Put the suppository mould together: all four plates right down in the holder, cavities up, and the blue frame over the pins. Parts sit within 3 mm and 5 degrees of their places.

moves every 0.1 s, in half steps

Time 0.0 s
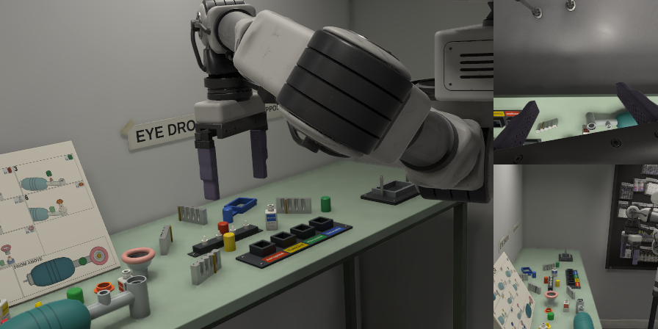C513 R490556466500600500441500419110e515514379

hold
B503497497
B510491489
B520482479
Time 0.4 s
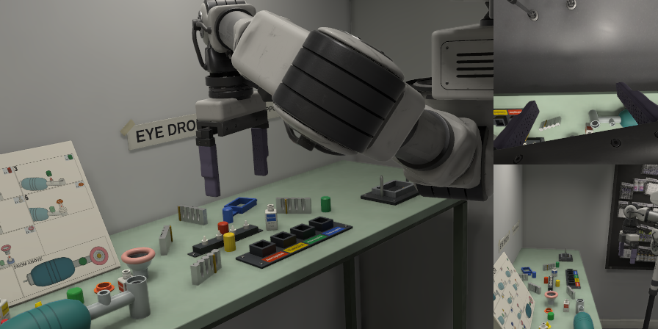C513 R490556471500600500440500420110e515514383

B530473470
B536466464
B539463460
B539463459
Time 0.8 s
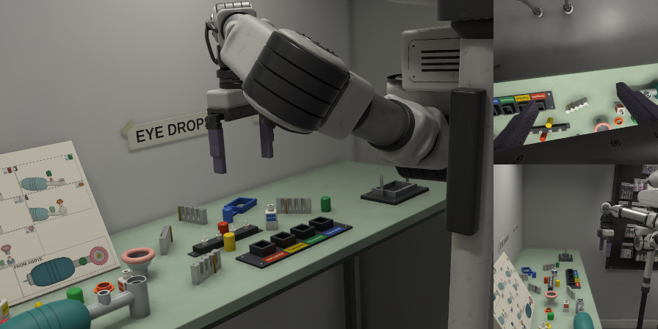C513 R494556506500600500431500428110e509514413

B537466461
B531471467
B524478475
B514486485
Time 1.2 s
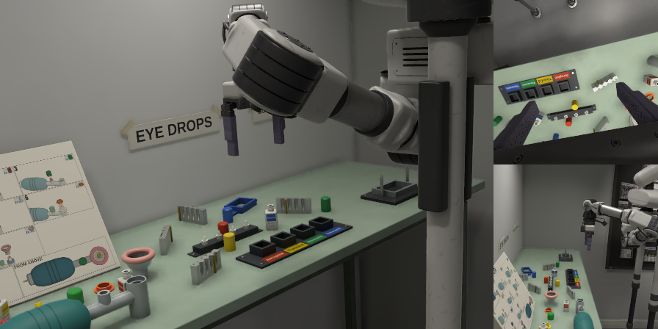C513 R500557534500600499425499434110e506514443

hold
hold
hold
hold
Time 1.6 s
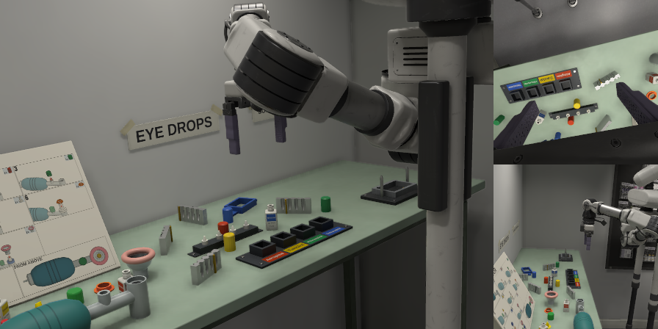C513 R501556534500600500425500434110e506514445

hold
hold
hold
R487518500500498500500
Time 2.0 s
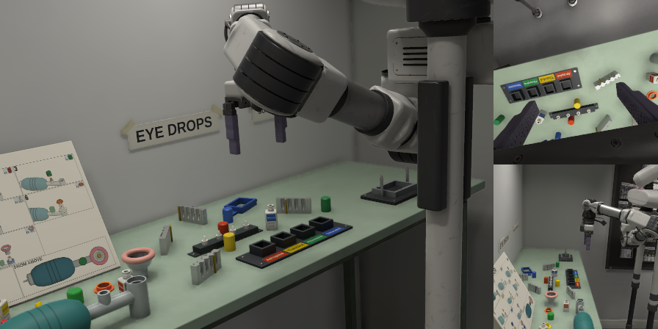C513 R500557535500600500425500434110e506514445

R470538503500496500496
R450558502500490500500
R438572503500482500500
R432584503500478500500e483532502
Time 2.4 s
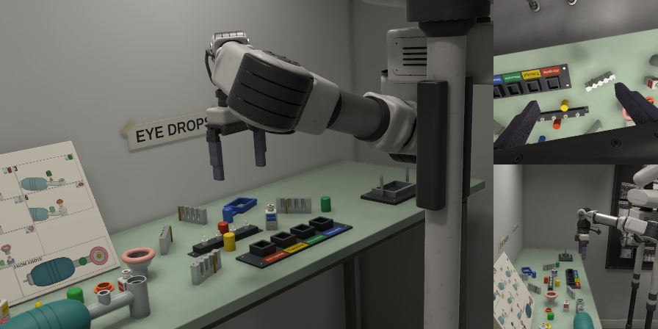C513 R489571535500600499432500427106e503520445

R429588504500476500500e482530507
R429592504502474501500
R432592503502474501500
R440590502502478501500
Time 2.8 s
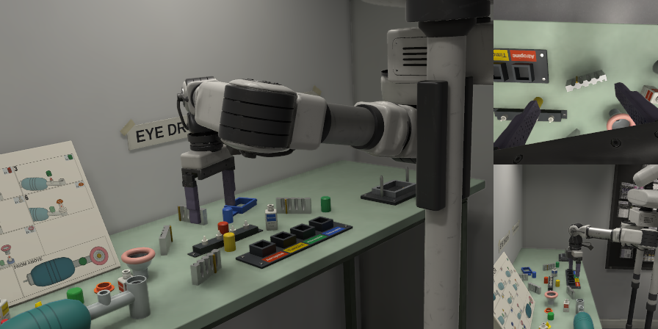C513 R476588535500600500444500417106e499528447

R450586502500484500500
R469570501500490500500
R486548502
R494524501
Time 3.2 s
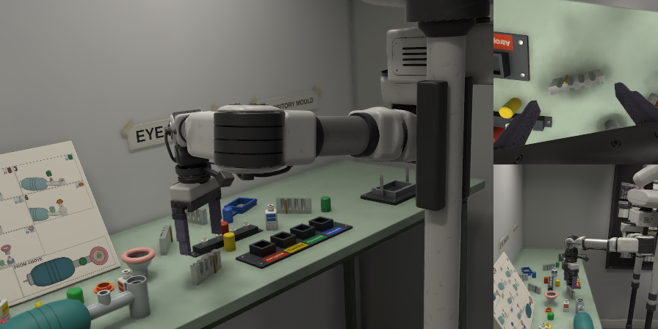C513 R468604536501600500451500413106e496536449

hold
R500500500
hold
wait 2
R500512500
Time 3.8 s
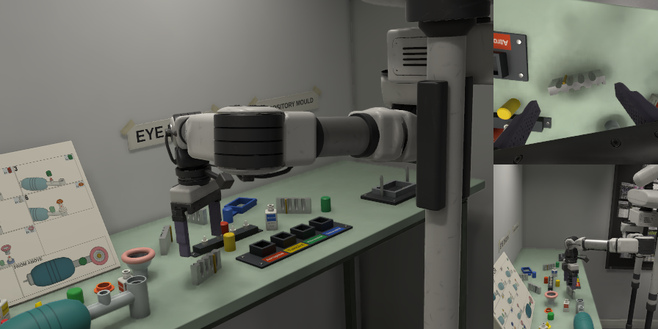C513 R468604536500600500451500413106e496536449

R498524499
R497530500
R497530500500500500493
R498528499
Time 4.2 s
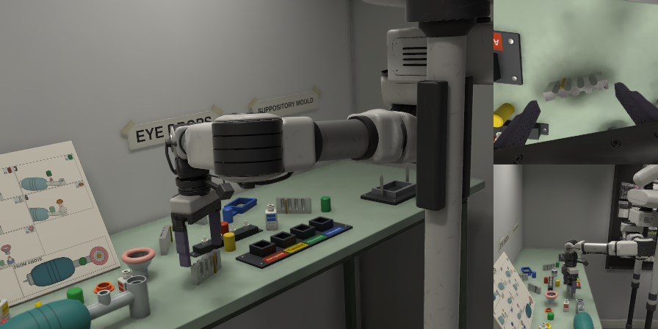C513 R468610535500600500451500413106e495539449

R498526499502500501500
R498516499
hold
hold
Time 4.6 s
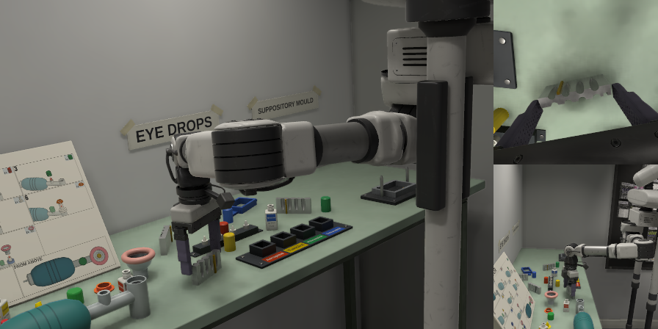C513 R468614535500600500451500413099e495541449

R500500500500500500479
hold
hold
hold
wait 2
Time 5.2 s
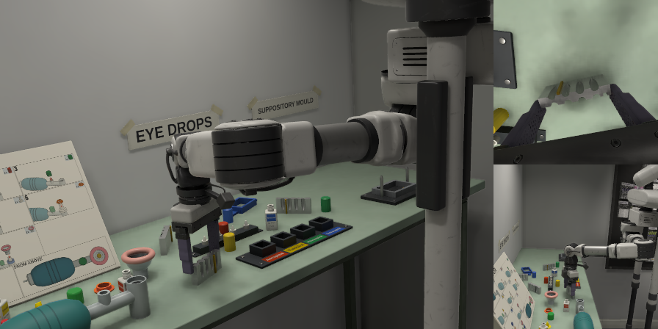C513 R468614535500600500451500413089e495541449

R500486500
R500468500
R501444498
R504426501
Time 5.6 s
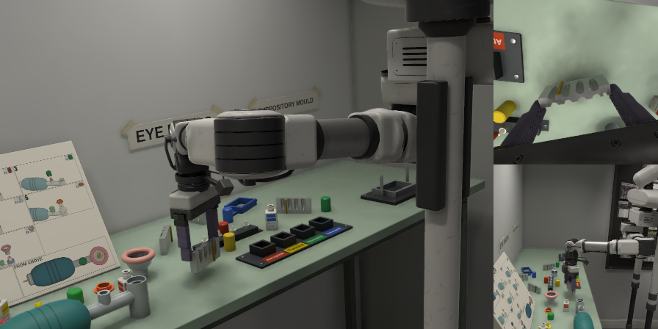C513 R468605535500600501451500413089e496537449

R522418517498494499500
R545424537498484499500
R569450558500470500500
R585478570500456500500
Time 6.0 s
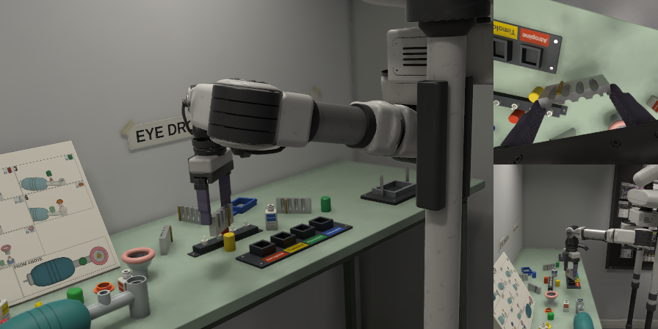C513 R479592545499600500467500406089e495528453

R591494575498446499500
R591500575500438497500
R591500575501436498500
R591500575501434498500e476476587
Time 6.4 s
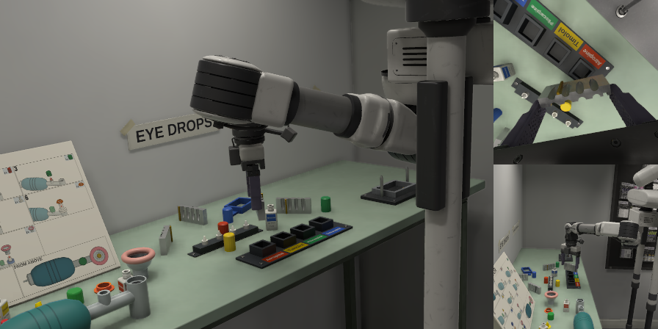C513 R499591561500600500512500401089e489521469

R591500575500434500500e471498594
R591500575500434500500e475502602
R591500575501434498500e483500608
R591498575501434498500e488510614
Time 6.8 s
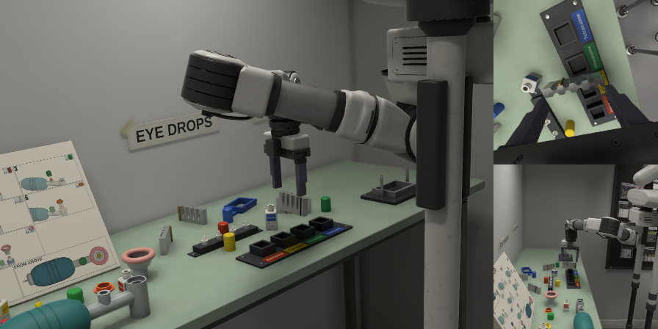C513 R520591578499600500557501418078e484520492

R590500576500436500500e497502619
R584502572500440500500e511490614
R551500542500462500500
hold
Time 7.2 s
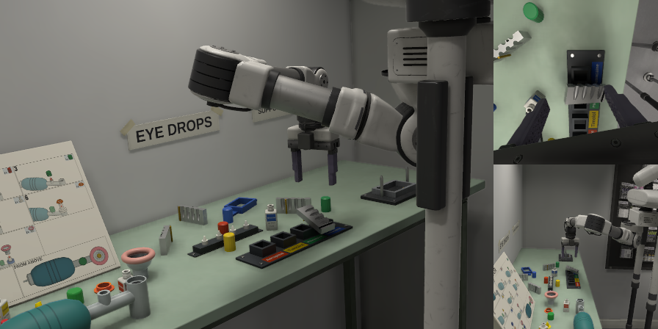C513 R534591590499600500582501443078e485519514

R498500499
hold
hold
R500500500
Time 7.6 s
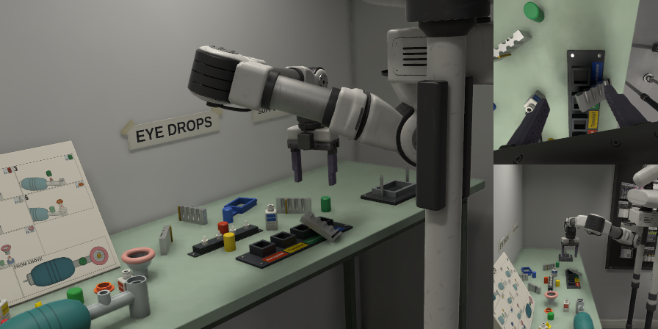C513 R534591590499600500582501443078e485519514

R500500500500500500512
R503506492498498506500e500506510
R509514484493496515518e499514524
R511520478489492527500e509502547
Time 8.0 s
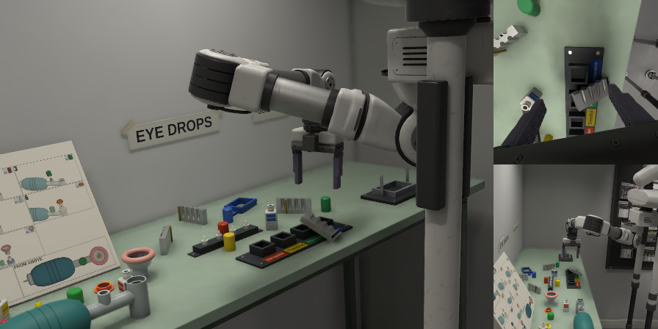C513 R535593588494600498582504444088e485520516

R508522476485490536500e516502568
R507522475483488542500e528492585
R508526473482486547500e543482598
R508526473481486548500e555478605
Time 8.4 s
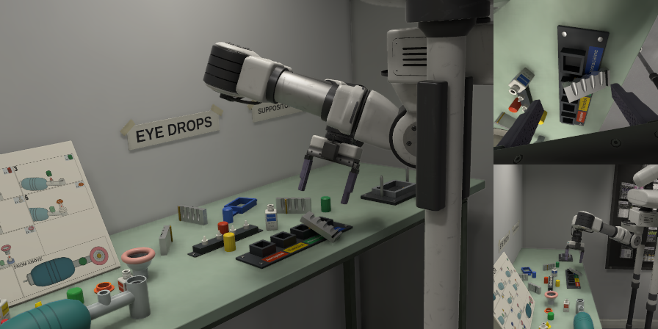C513 R537599582461590483583526450096e491519534

R508524473481486548500e561494607
R505522476482488547500e565500600
R506522479484490541500e566500588
R506520482487492530500
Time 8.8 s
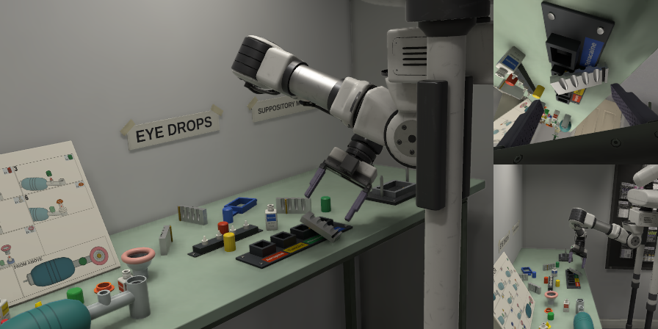C513 R538604577436570468575547453096e505517555

R505520486491494521500
R504514491496496509500
hold
R500500500500500500500
hold
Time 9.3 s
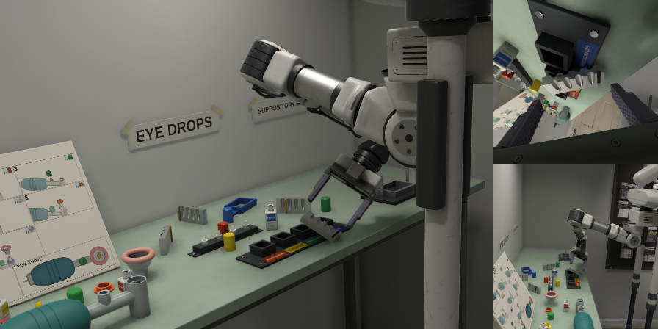C513 R539606575433565465573550453096e509520561

hold
R497504500500500497500
R496510499
R493514500501498498500
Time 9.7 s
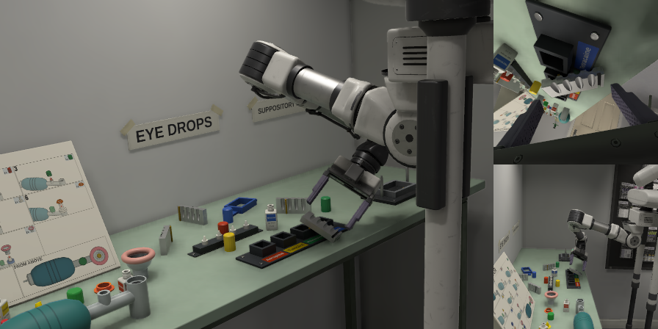C513 R538607575433566465573549454096e509521561

R489518502
R490516503
R492514504
R492512504
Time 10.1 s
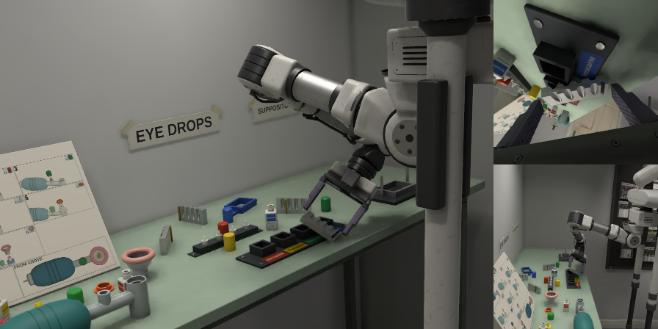C513 R536611576434566464574550454096e508523560

R493510502
hold
hold
R500500500500500500482
hold
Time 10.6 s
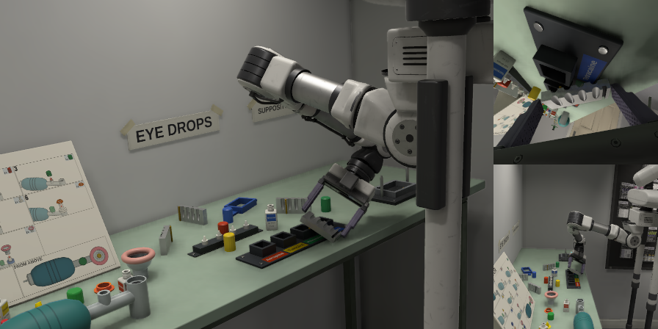C513 R535612576434566464574550454096e507523560

hold
hold
hold
hold
R503486500
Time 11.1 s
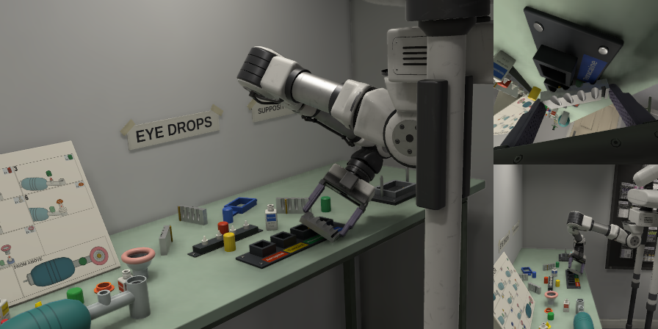C513 R535612576434566464574550454089e508523560

R504468498
R507442498501500498500
R513424503507498498500
R533426525522492497500
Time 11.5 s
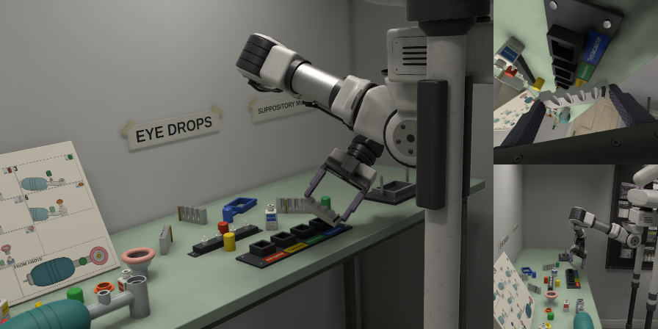C513 R537600576435568466575550456089e507515556

R557440551539484495500
R569464568550480493500
R573486573554478491500e515506519
R572496577556478490500e509530527
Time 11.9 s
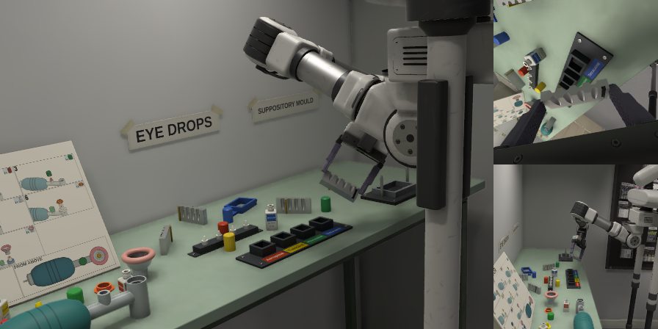C513 R551591589442580484582556485089e512510558

R571498579556478490500e520520530
R572496580557478491500e531504531
R573496579557478491500
R571496579557478491500e536518538
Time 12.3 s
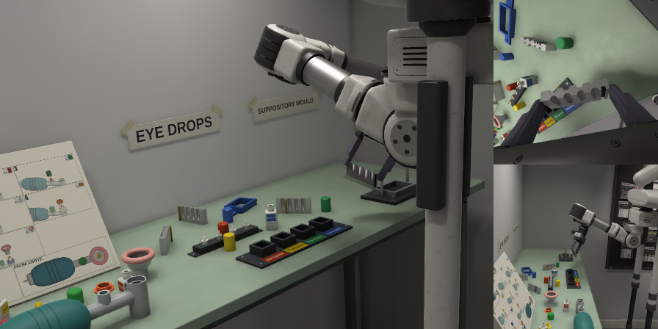C513 R567591606449586510585548522089e518513565

R571494579557478491500e531534541
R571494579558478489500e543528543
R571492579557480491500e557514541
R571492579557480491500
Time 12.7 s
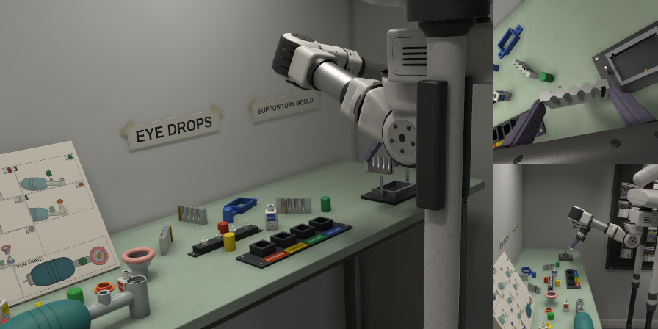C513 R582589623451579538582526552089e528518574

R571494579556480492500
R566508575545484494500
R559524568531490496500
R537538544514494498500e552522524
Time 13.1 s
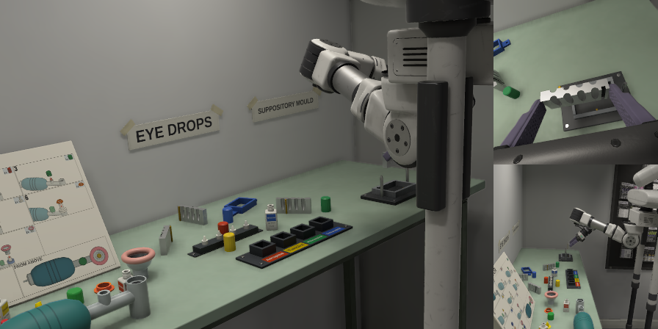C513 R597590639450566556575502566089e543523582

R514544518e527516513
R501542506e511518508
R498536503
R499522502
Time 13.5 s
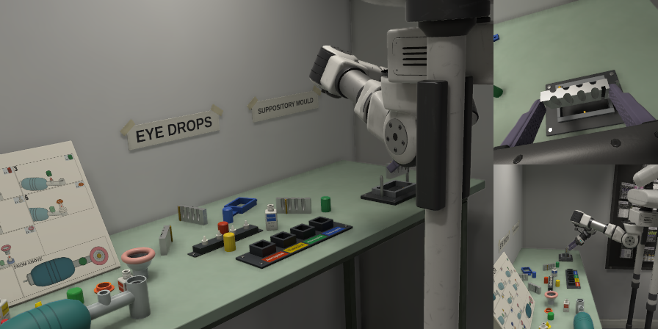C513 R598599642449565556575500567089e547527585

hold
hold
hold
R500504503503500500500
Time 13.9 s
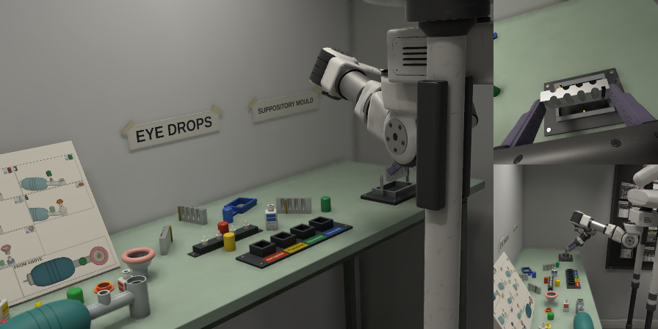C513 R598600642449565556575500567089e547528585

R502510507
R501516508
R500518507
R499516504
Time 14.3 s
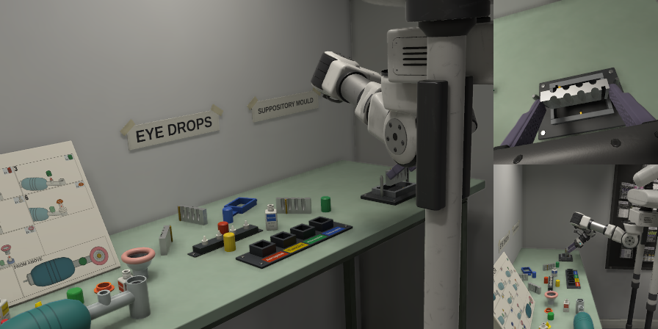C513 R598603644449565557575500567089e548530585

R500512503
R500506500
hold
hold
hold
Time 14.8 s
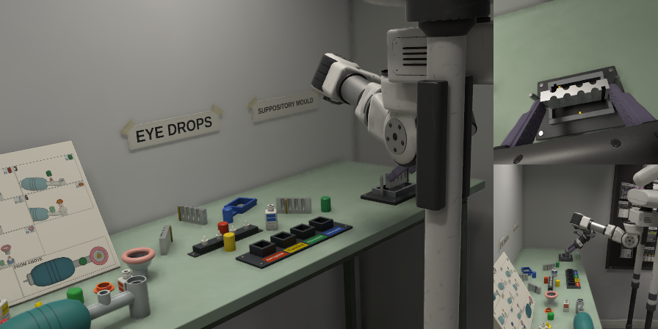C513 R598605644450565557575500567089e548531586

R500502500
R500506500
R499510502
R499510502
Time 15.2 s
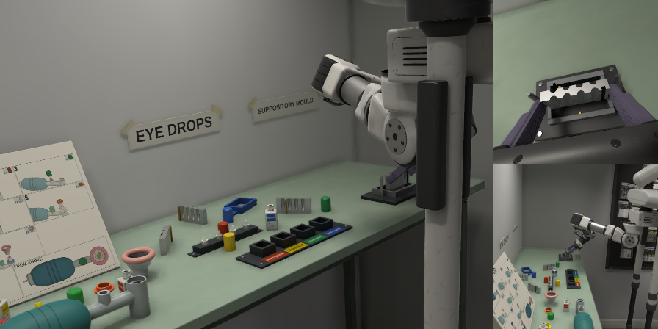C513 R598606644449565557575500567089e548531586

R500510500
R500510500
R500512500
R499512502
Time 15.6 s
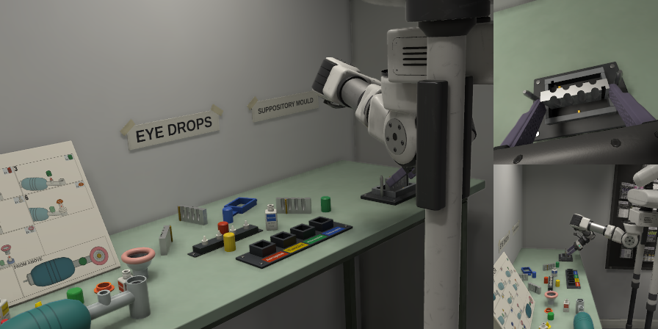C513 R598609644450565557575500566089e549533586

R499510502
R500510500
R500508500
hold
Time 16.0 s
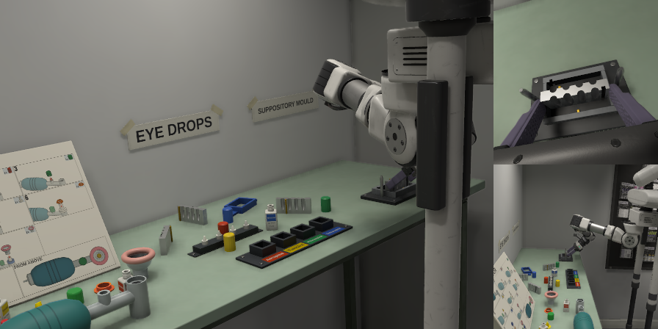C513 R598610645449564557575500567089e549534587

R500504500
hold
R500500500500500500500
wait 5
R500500500498500499510
R500500500498500499508
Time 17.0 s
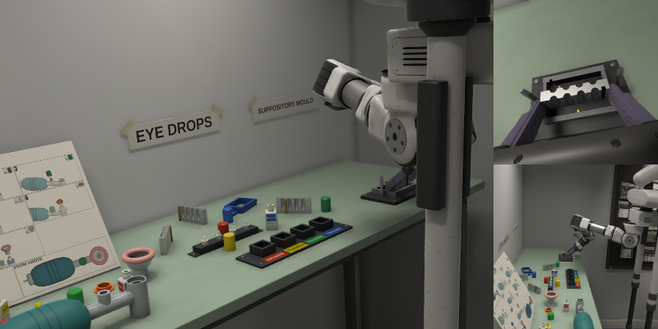C513 R598610645449565557575500567090e549534587

hold
hold
hold
hold
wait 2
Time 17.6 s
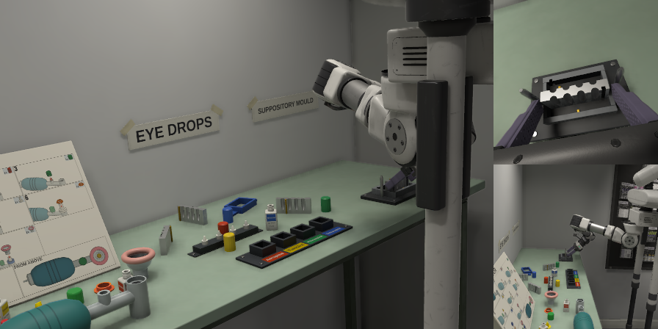C513 R598610645449565557575500567097e549534587

R500478500
R496452499500500500503
R481430498500498500500
R464424495498494499509
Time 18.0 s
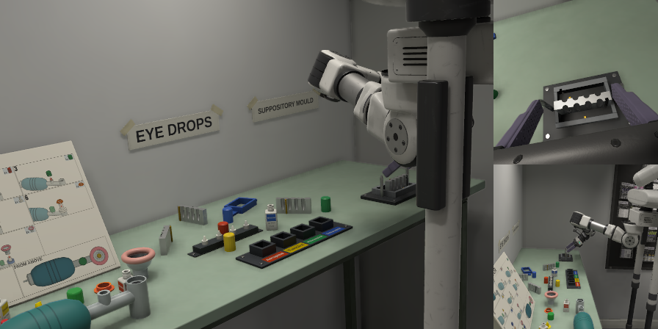C513 R596601644449565556574500567097e546529585

R429444488496486495500
R398472482492474491500
R381492477488462486500
R383502476486456482500
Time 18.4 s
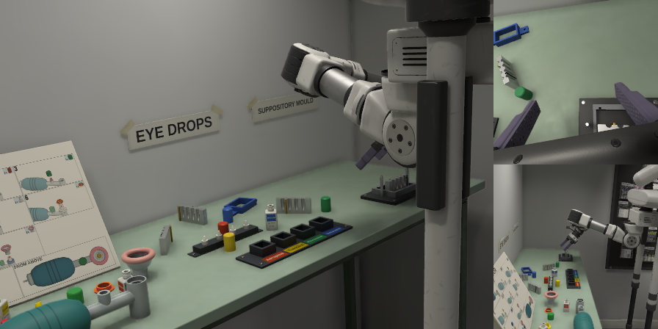C513 R573593640444573540557499582106e531523578

R383504476487454480500
R383504476489452479500
R384502477490452477500
R387504477493452477500
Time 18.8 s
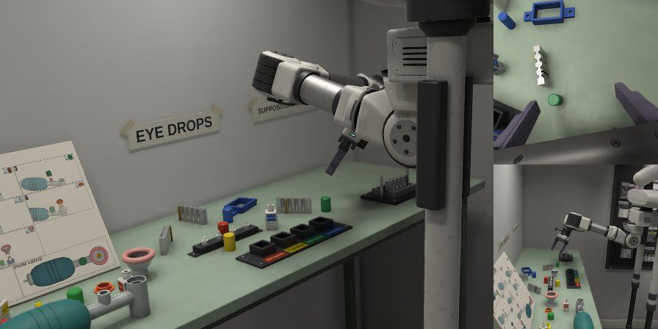C513 R548594635448585514525500597106e514526568

R389504478494452478500
R389502478497452478500
R387502479500452477500
R389502481503452477500
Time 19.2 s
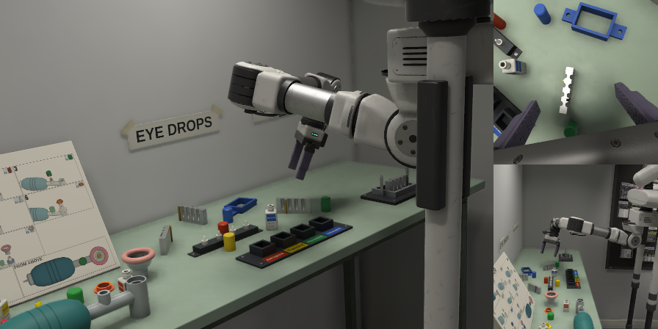C513 R523595630463593496488500599106e501529555

R391502482503452477500
R391502485505452476500
R391502485509452479500
R389502483510454480500
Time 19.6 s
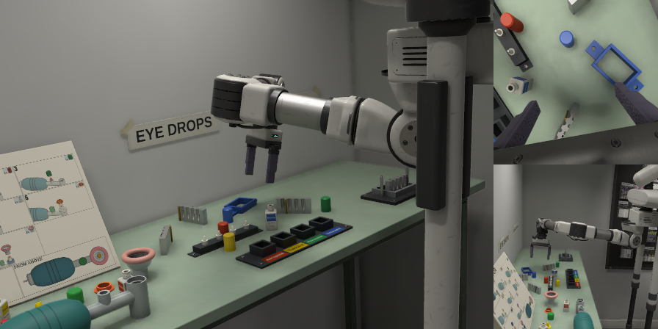C513 R499595626482598491454500589106e492533544

R390502486513454480500
R389502488515454481500
R387504489512458484500
R387506489511466488500
